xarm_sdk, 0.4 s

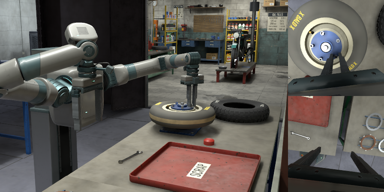R 392 -447 1011, 0 0 -100, 0 -100 0, 128. L 536 392 915, 0 0 -100, 62 78 0, 22. Base. Camera 1064 -1474 1354, -40 90 -20, 91 40 0
right.set_servo_cartesian([392.1, -446.6, 1010.8, -180.0, 0.1, 0.1])
right.set_gripper_position(850)
left.set_servo_cartesian([535.7, 391.7, 915.2, 179.9, -0.1, 141.6])
left.set_gripper_position(148)
base.move(0.0, 0.0, 0.0)

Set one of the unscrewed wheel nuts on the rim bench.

right.set_servo_cartesian([392.0, -446.7, 1010.9, -180.0, 0.1, 0.0])
left.set_servo_cartesian([535.6, 391.6, 915.5, 180.0, -0.2, 82.0])
base.move(-0.1, 0.1, 0.0)
